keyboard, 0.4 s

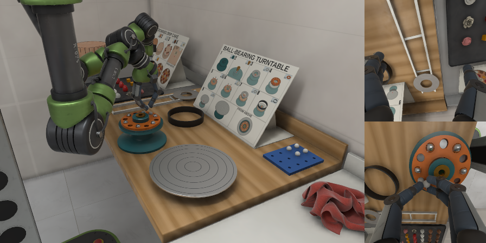R -121 395 919, 1 100 -1, -83 1 -56, 5, tips 0 -12 145, 12 11 146, -12 10 145. L -155 392 1255, 0 100 -1, -17 1 98, 126, tips 0 86 139, 12 -85 140, -12 -85 140. Base. Camera 522, 0 45 89, 100 0 0

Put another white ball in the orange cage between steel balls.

R> a27 f16 w7 q6 x5
